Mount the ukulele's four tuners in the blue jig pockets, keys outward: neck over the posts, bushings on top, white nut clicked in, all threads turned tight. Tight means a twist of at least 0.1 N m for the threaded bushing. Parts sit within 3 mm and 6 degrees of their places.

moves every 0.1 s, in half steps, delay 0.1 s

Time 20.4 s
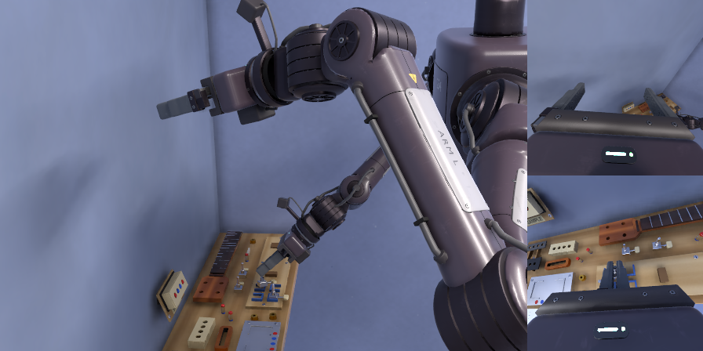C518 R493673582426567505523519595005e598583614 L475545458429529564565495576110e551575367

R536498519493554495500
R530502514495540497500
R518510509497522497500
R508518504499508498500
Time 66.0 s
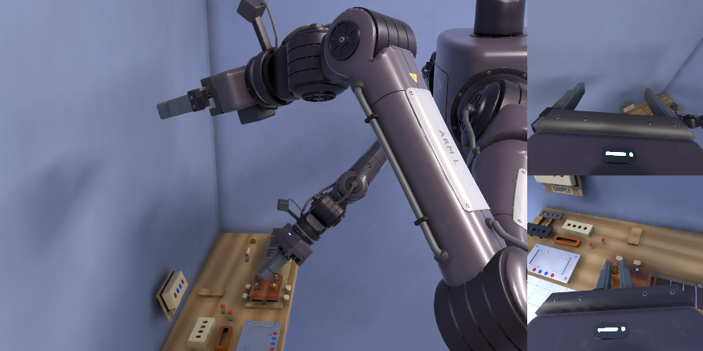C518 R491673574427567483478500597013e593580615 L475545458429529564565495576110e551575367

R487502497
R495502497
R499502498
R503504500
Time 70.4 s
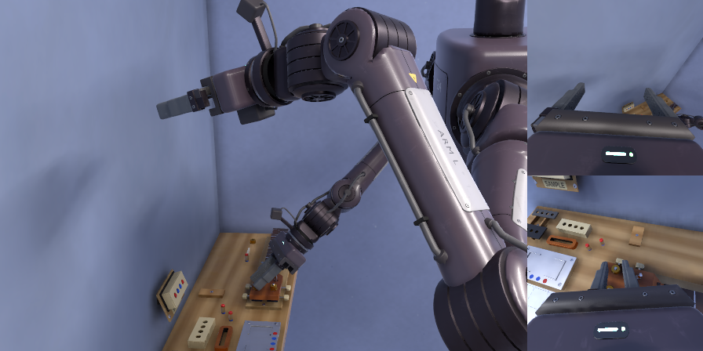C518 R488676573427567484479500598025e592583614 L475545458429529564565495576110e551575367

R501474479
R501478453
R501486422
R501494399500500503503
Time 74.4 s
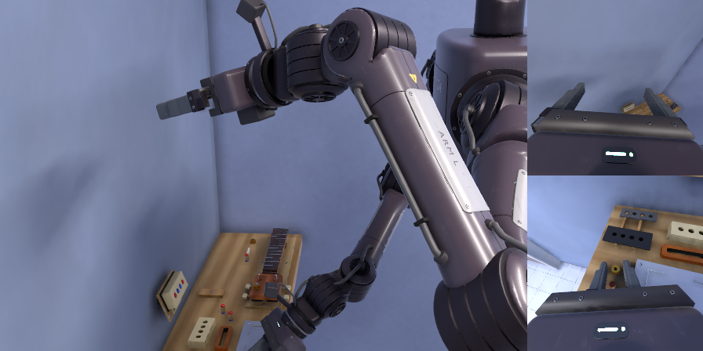C518 R483686501425564483478500598019e575618576 L475545458429529564565495576110e551575367

hold
hold
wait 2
R503488503
R502478509
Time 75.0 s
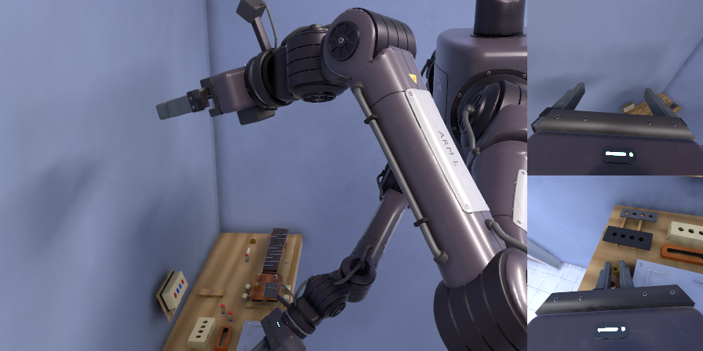C518 R483685501425564483478500597014e575618577 L475545458429529564565495576110e551575367

R505474532
R511476561
R515480588
R516482603
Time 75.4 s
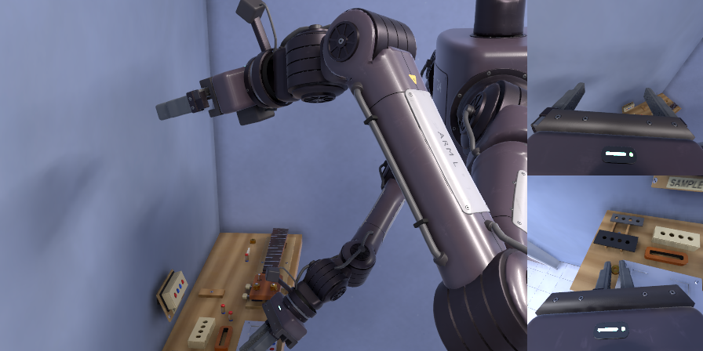C518 R485680513425565483478500598014e579613587 L475545458429529564565495576110e551575367

R516482608
R514482607
R514482607
R517484607
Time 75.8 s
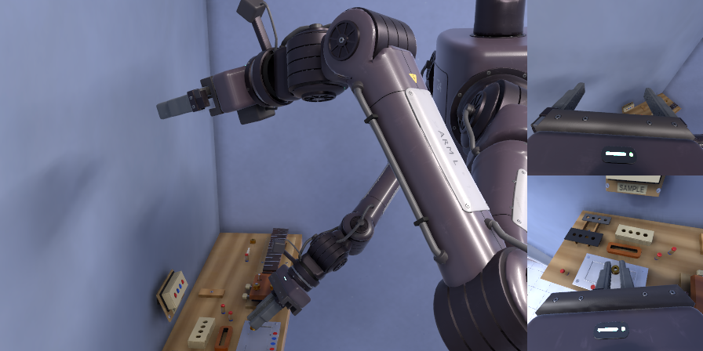C518 R488676537425564483478500598014e586600603 L475545458429529564565495576110e551575367

R517484607
R514482607
R516482608
R517484607
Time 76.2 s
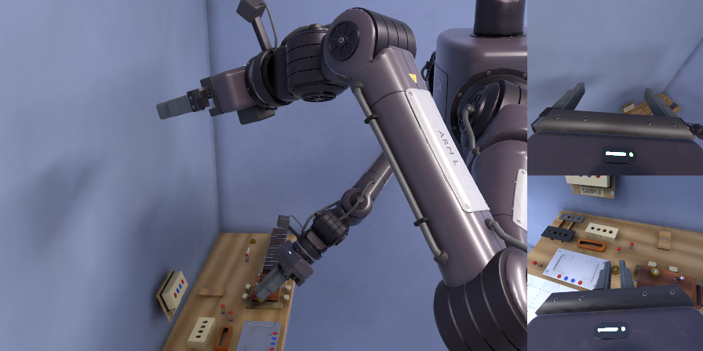C518 R491673560425564483478500597014e592585613 L475545458429529564565495576110e551575367

R516484605
R515484601
R512488585
R510496564
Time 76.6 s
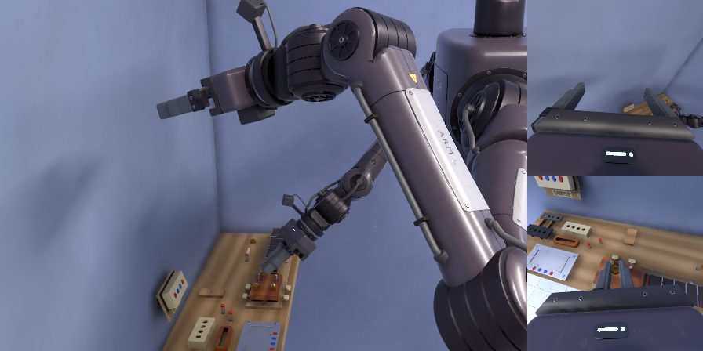C518 R494670582425564483478500597014e595572618 L475545458429529564565495576110e551575367

R506506533
R503514510
R502510499
hold
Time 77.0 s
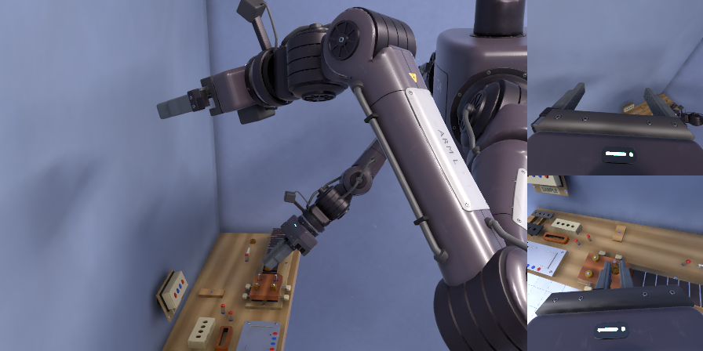C518 R495672586425564483478500597014e596572618 L475545458429529564565495576110e551575367

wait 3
R502498499
R500498497
hold
hold
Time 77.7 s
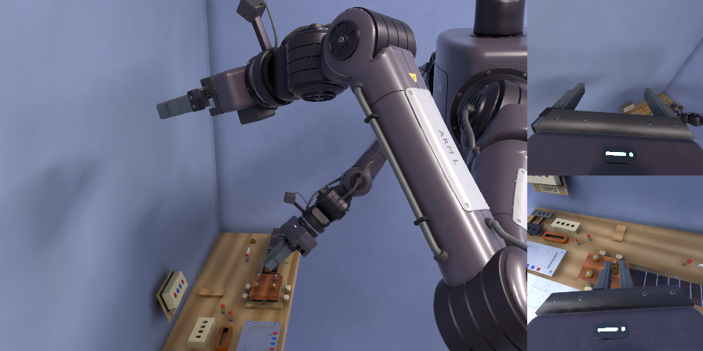C518 R495672586425564483478500597014e596572618 L475545458429529564565495576110e551575367

hold
R493500498
R483500495
R478500495
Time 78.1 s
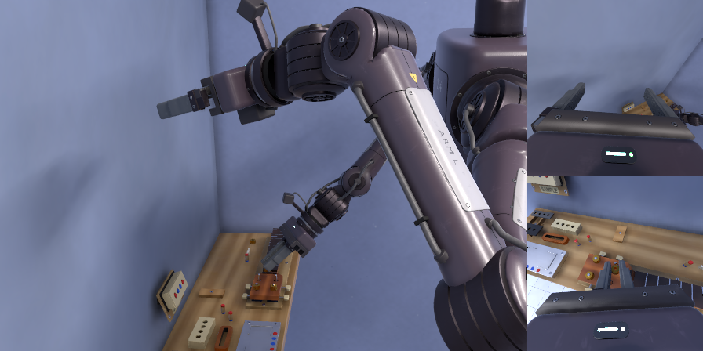C518 R493672586425564483478500597014e595574617 L475545458429529564565495576110e551575367

R481502495
R486502496
R495502497
R500504497
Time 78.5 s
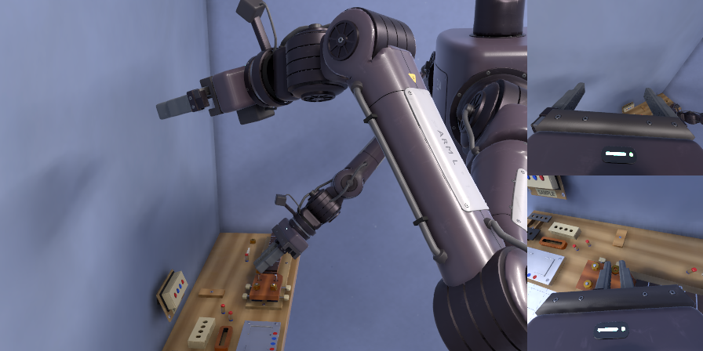C518 R489673585425564483478500598014e594576617 L475545458429529564565495576110e551575367

R503506500
R503506500
R503506500
R502504499
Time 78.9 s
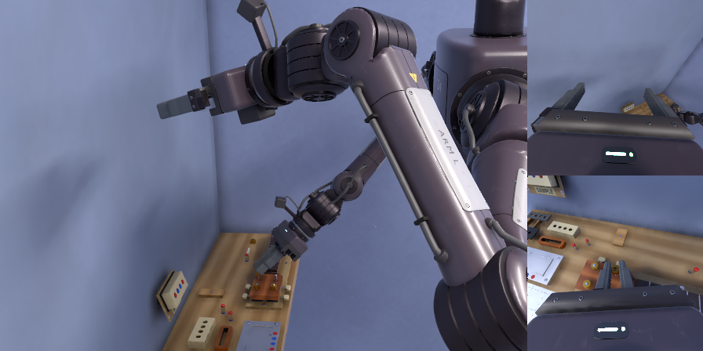C518 R489674585425564483478500597014e593577616 L475545458429529564565495576110e551575367

hold
hold
hold
R502502499
R502508499
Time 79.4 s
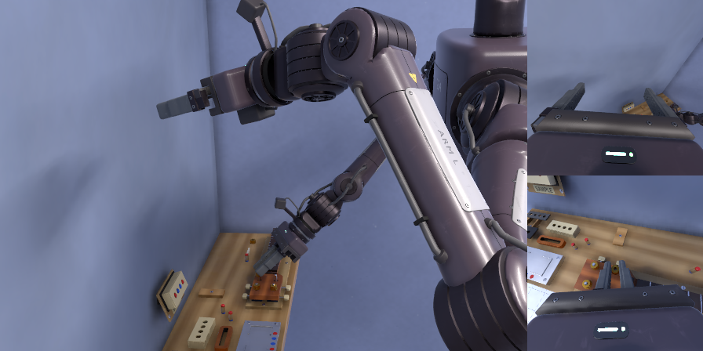C518 R489675585425564483478500597014e593578616 L475545458429529564565495576110e551575367

R502508499
R503506500500500500511
hold
hold
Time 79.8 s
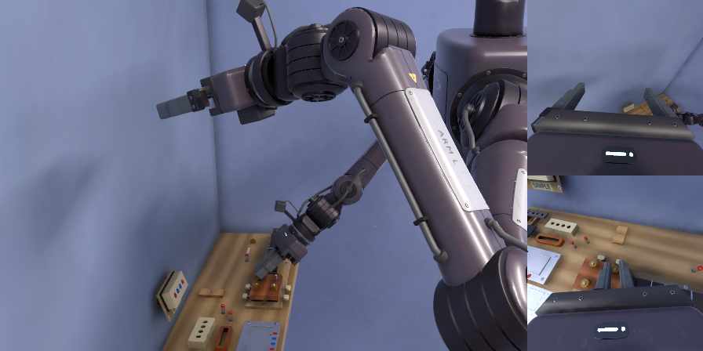C518 R489677585425564483478500597014e593579616 L475545458429529564565495576110e551575367

hold
hold
hold
hold
R503486500
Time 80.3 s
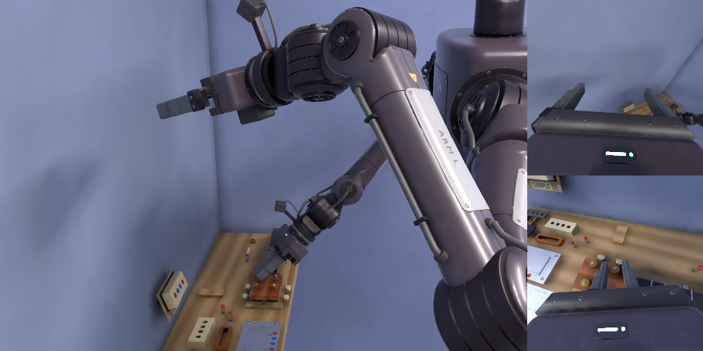C518 R489677585425564483478500597025e593579616 L475545458429529564565495576110e551575367

R502476506500502500500
R501476533502510499500
R499480562500518497500
R498490597499528496500
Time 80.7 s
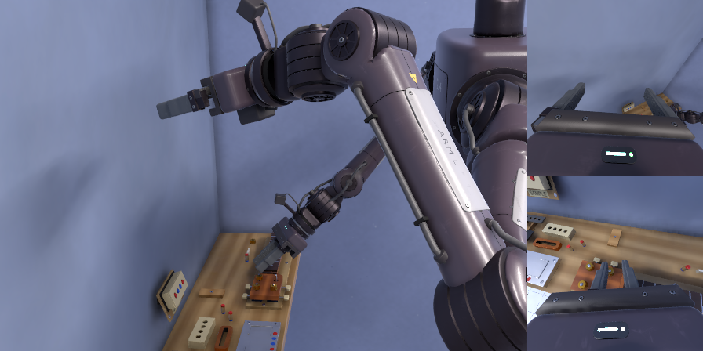C518 R489672592425565489485500599025e594574617 L475545458429529564565495576110e551575367

R499496619498534494503
R498498628498536494500
R499498629501536494500
R499498629501536494500
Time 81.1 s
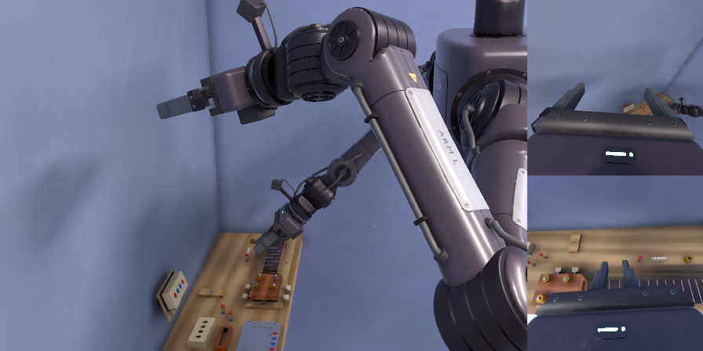C518 R488672619428569508511501599025e594572618 L475545458429529564565495576110e551575367

R501498628499536493505
R500498627499538493500
R502500620501536494500
R502514591499526496500
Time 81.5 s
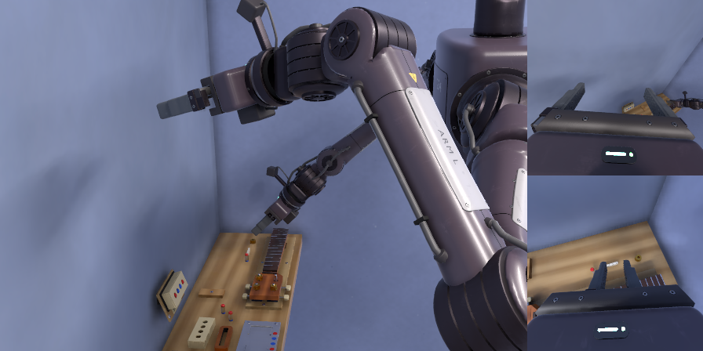C518 R488672647436572526538501593030e592574617 L475545458429529564565495576110e551575367

R502526560500518497500
R501528530502510499500
R502524509502504499500
R502512499
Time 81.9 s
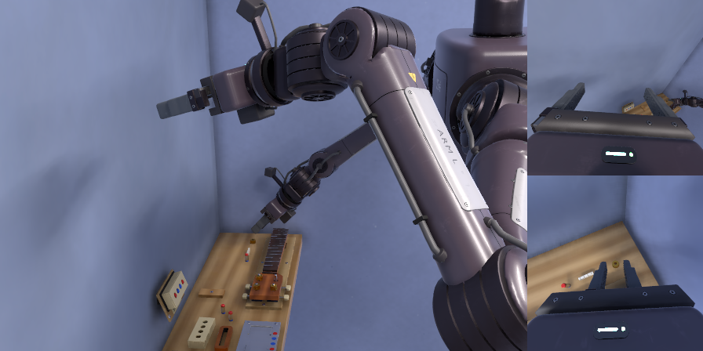C518 R488678656439573531546500589030e588581615 L475545458429529564565495576110e551575367

hold
hold
hold
hold
R496508501
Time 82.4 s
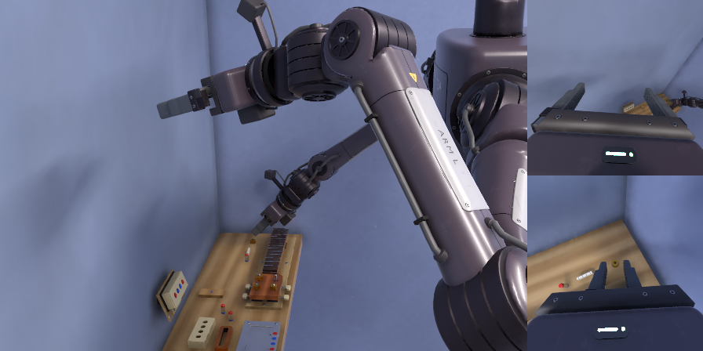C518 R488679656439573531546500589030e588581615 L475545458429529564565495576110e551575367

R488516504
R484524505
R484524508
R488522504
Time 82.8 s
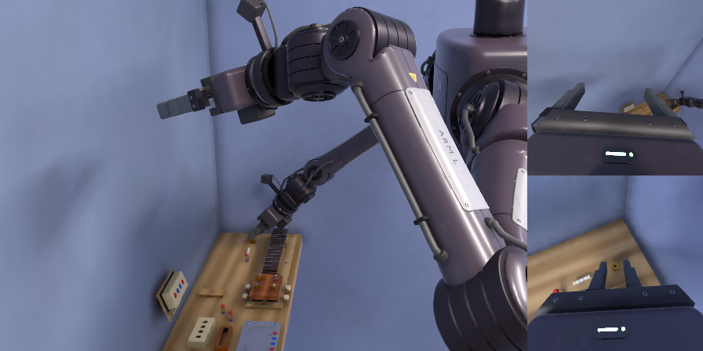C518 R485684657439573531546500589030e583587612 L475545458429529564565495576110e551575367

R493514503
hold
hold
hold
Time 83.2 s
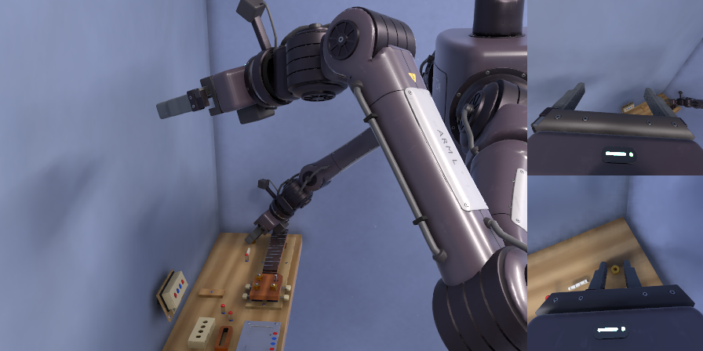C518 R484686658439573531546500589030e580589610 L475545458429529564565495576110e551575367

R502498499500500500470
hold
hold
hold
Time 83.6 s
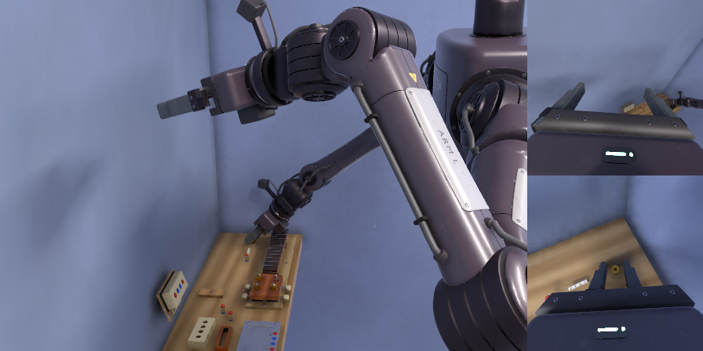C518 R483686658439573531546500589028e580589610 L475545458429529564565495576110e551575367

hold
hold
hold
hold
R502484499
